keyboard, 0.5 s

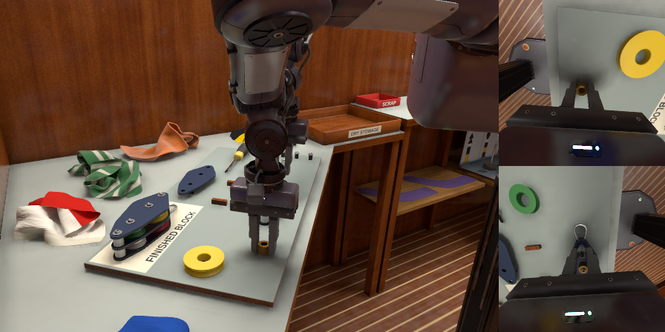R 78 338 830, 0 100 0, 96 0 -28, 17. L 27 384 576, 0 100 0, -96 0 29, 21. Base. Camera 416, 0 37 93, 100 0 0

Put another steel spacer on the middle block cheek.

R> f18 x8 L> x11
